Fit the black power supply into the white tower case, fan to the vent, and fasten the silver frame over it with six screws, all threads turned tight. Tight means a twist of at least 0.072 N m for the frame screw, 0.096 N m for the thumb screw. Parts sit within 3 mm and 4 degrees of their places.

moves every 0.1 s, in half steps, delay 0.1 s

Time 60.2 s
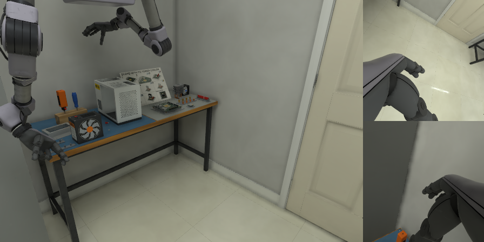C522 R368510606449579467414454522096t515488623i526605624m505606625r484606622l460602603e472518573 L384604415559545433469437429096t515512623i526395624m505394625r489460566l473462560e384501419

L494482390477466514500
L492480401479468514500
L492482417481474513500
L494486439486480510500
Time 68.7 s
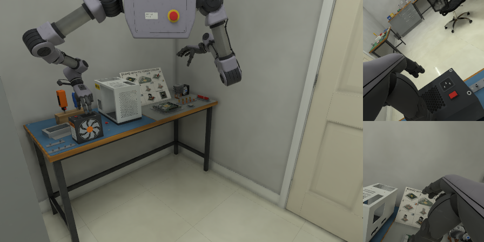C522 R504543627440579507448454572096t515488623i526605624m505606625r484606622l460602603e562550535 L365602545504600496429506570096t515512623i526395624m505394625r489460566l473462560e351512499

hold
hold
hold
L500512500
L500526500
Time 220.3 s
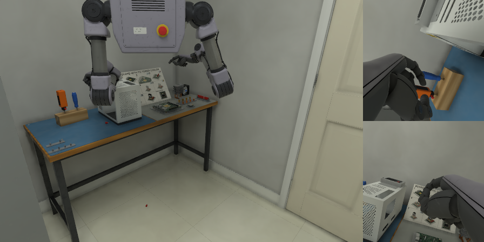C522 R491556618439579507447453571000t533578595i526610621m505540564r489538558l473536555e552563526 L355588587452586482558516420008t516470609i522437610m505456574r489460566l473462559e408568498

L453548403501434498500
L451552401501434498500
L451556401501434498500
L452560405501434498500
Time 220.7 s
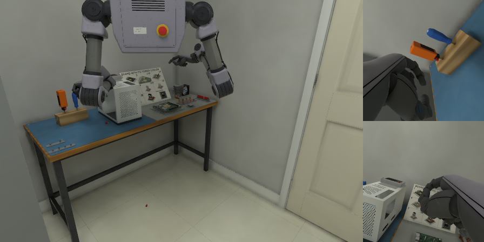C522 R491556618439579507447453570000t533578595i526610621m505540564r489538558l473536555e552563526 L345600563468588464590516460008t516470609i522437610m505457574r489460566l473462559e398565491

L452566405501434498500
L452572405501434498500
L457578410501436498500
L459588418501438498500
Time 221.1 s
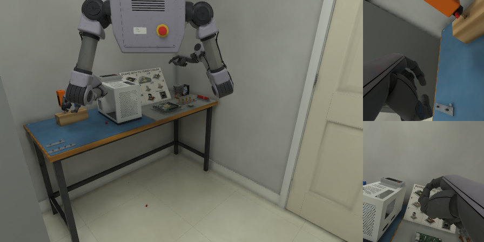C522 R491556618439579507447453571000t533578595i526610621m505540564r489538558l473536555e552563526 L337615544489589456599515505008t516470609i522437610m505457574r489460566l473462559e386561488

L462596427501440498500
L470596442503446497500
L479592458503454497500
L487574474501466498500
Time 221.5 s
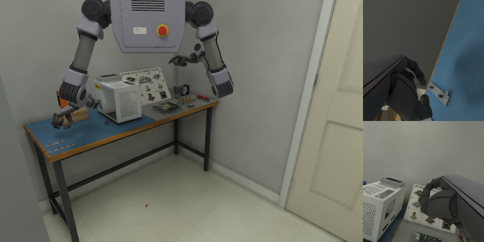C522 R491556618439579507447453571000t533578595i526610621m505540564r489538558l473536555e552563526 L333633533505590456592513537008t516470609i522437610m505457574r489460566l473462559e381561493

L492550486500478500500
L497526495500490500500
L499516496502494499500
L499510498
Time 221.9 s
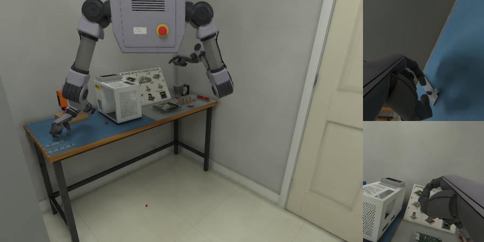C522 R491556618439579507447453571000t533578595i526610621m505540564r489538558l473536555e552563526 L332640531511590458587512548008t516470609i522437610m505457574r489460566l473462559e381562498

hold
hold
L500500500
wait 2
L499504511
L499510519
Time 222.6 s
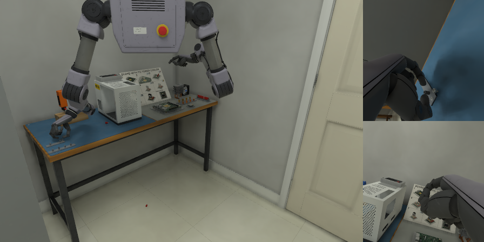C522 R491556618439579507447453571000t533578595i526610621m505540564r489538558l473536555e552563526 L332641532511590458587512547008t516470609i522437610m505457574r489460566l473462559e381563499

L499514519
L499514511
L499510504
hold
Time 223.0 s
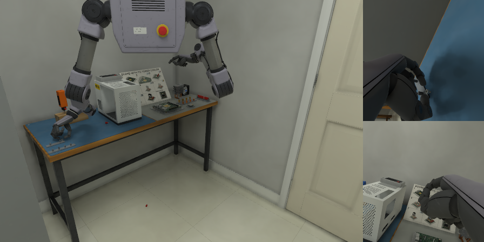C522 R491556618439579507447453571000t533578595i526610621m505540564r489538558l473536555e552563526 L331644535511590458587512547008t516470609i522437610m505457574r489460566l473462559e382564503

hold
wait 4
Lt500497500i500504500
Lt500496500i500506500
Lt500496500
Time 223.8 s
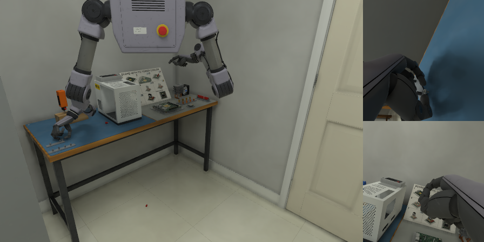C522 R491556618439579507447453571000t533578595i526610621m505540564r489538558l473536555e552563526 L331644535511590458587512547005t516468609i522439610m505457574r489460566l473462559e382564503

Lt500497500i500506499
Lt500497500i500506500
Lt500497500i500506500
Lt500496500i500505500
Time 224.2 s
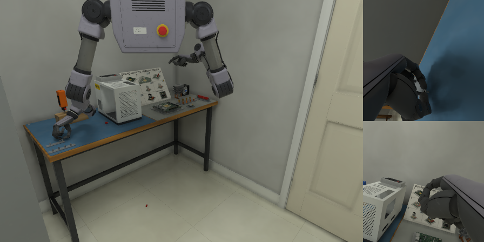C522 R491556618439579507447453571000t533578595i526610621m505540564r489538558l473536555e552563526 L331644535511590458587512547000t516464609i521446610m505457574r489460566l473462559e382564503

Lt500499498i500502498
L501498498m500500498r500500498l500500499
L501494498t501499498m500500497r500500497l500500498
L500486500
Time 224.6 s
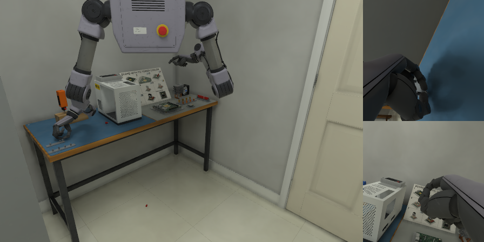C522 R491556618439579507447453571000t533578595i526610621m505540564r489538558l473536555e552563526 L331643534511590458587512547000t515465608i521447610m505456573r489460565l473462559e382564502

L500478500
L500480500
hold
hold
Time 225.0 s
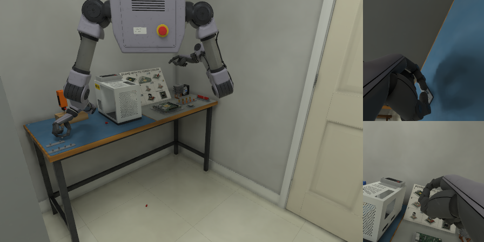C522 R491556618439579507447453571000t533578595i526610621m505540564r489538558l473536555e552563526 L331640534511590458587512547000t515465608i521447610m505456571r489460563l473462557e381563500

hold
L500486508501504498500
L503472518502510493500
L506458538505518488500
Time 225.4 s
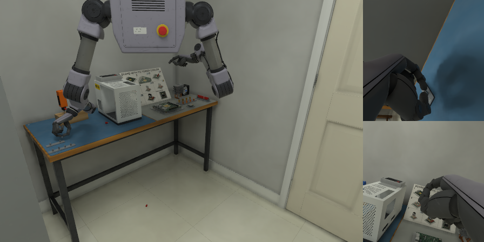C522 R491556618439579507447453571000t533578595i526610621m505540564r489538558l473536555e552563526 L332637536511590458589510545000t515465608i521447610m505456571r489460563l473462557e380562499

L511448557507524486500
L515436579508530483500
L519428594509536481500
L518428601510538483500
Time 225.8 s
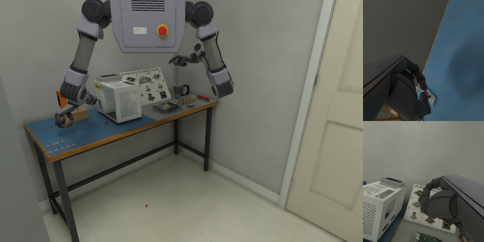C522 R491556618439579507447453571000t533578595i526610621m505540564r489538558l473536555e552563526 L334625551513591461597497525000t515465608i521447610m505457571r489460563l473462557e377562500

L521428604510540485500
L522430606509542487500
L522430606510544489500
L522430606508544492500
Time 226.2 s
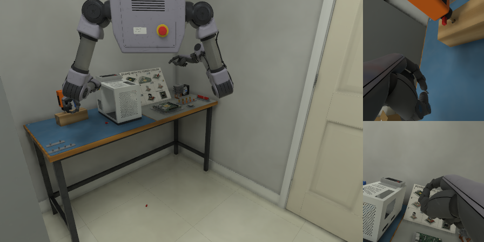C522 R491556618439579507447453571000t533578595i526610621m505540564r489538558l473536555e552563526 L338612570511592463599488499000t515465608i521447610m505457571r489460563l473462557e378563510

L521432604509542494500
L524432607509544495500
L524434607510546497500
L524434605509546502500
